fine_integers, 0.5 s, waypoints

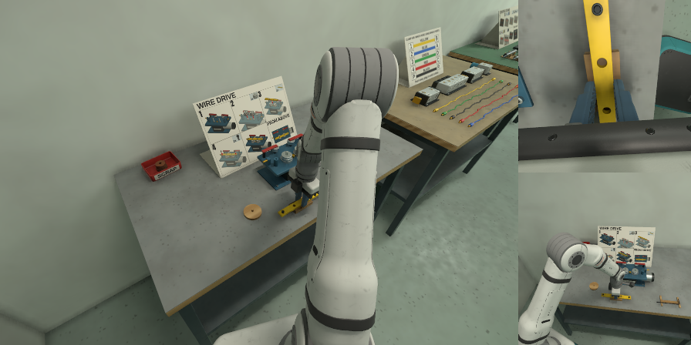R 514 -151 29, 0 0 -100, -94 -35 0, 21. Base. Camera 4 130 696, 70 -18 -69, -24 -97 0
51438,-15090,2932,25783,-17926,76,2100,0,0,0

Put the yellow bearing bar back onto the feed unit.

61717,-16550,16029,25779,-17945,110,34,0,0,0
